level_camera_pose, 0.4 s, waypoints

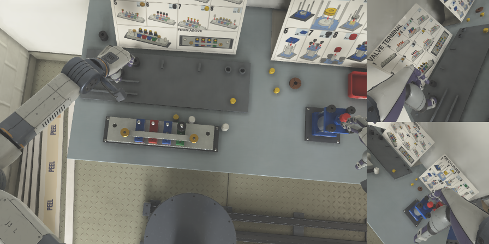R 467 844 72, 0 100 0, -22 0 98, 96, tips 15 -12 123, 21 106 124, 4 106 125, -13 107 122, -28 104 102. L -170 950 310, 0 100 -1, -57 -1 -82, 25, tips 15 -19 124, 16 -75 126, 6 -43 74, -10 -40 66, -22 -39 60. Camera 1078, 1 99 16, 100 -1 0
R617711268500600500478500598096t500500500i500500500m500500500r500500500l500500500 L458737328500600499443499418025t500500500i500500500m500500500r500500500l500500500

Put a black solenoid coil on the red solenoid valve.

L449752336499600500442500418025
